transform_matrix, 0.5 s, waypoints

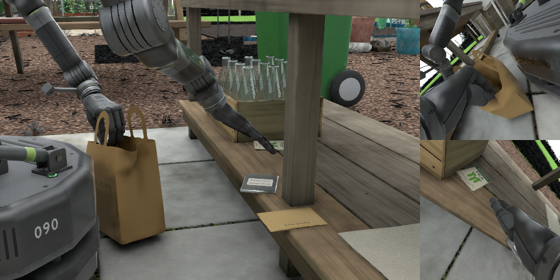R 518 -312 184, -7 6 -100, 71 -70 -9, 29, tips 56 104 74, 26 143 97, 4 152 104, -18 145 97, -40 123 85. L 379 -28 206, -12 -32 -94, 33 88 -34, 0, tips 13 -40 124, 21 -46 124, 5 -47 125, -12 -47 122, -27 -49 109. Camera -448 -853 550, 81 51 -28, 53 -85 -1
right matrix: 0.704 0.706 -0.071 0.518 0.710 -0.702 0.062 -0.312 -0.006 -0.094 -0.996 0.184; gripper: 0.029; thumb: 0.056 0.104 0.074; index: 0.026 0.143 0.097; middle: 0.004 0.152 0.104; ring: -0.018 0.145 0.097; little: -0.040 0.123 0.085
left matrix: -0.934 0.335 -0.122 0.379 0.357 0.878 -0.318 -0.028 0.001 -0.341 -0.940 0.206; gripper: 0.000; thumb: 0.013 -0.040 0.124; index: 0.021 -0.046 0.124; middle: 0.005 -0.047 0.125; ring: -0.012 -0.047 0.122; little: -0.027 -0.049 0.109

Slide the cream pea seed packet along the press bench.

right matrix: 0.396 0.915 -0.080 0.612 0.918 -0.394 0.041 -0.303 0.006 -0.090 -0.996 0.182; gripper: 0.028; middle: 0.004 0.154 0.101
left matrix: -0.934 0.335 -0.122 0.379 0.356 0.879 -0.318 -0.028 0.001 -0.340 -0.940 0.206; thumb: 0.017 -0.055 0.119; index: 0.020 -0.040 0.121; middle: 0.005 -0.044 0.123
